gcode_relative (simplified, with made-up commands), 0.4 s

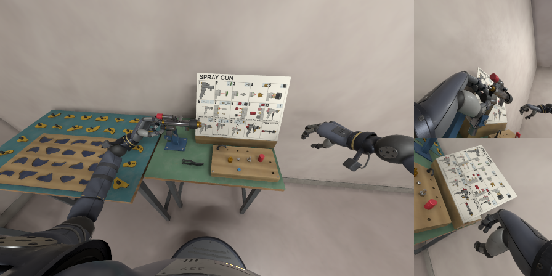R 545 -362 972, 41 1 -91, 72 61 33, 30, tips 15 24 125, 24 69 126, 6 69 125, -10 40 66, -22 39 59. L 530 252 990, 4 -100 0, -79 -3 -61, 14, tips 17 -32 124, 24 -60 125, 5 -60 125, -10 -41 57, -21 -41 52. Base. Camera 128 9 1394, 67 8 -74, 12 -99 0

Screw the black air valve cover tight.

T1 G91 G1 X0.0 Y0.0 Z0.0 A0.0 B0.0 C0.0 S30.0
T2 G91 G1 X0.8 Y-0.1 Z0.9 A0.0 B0.0 C0.0 S21.1
T2 M100 (thumb) 1.3 24.3 7.4
T2 M100 (index) 2.0 -14.9 4.1
T2 M100 (middle) -0.1 -15.0 5.5
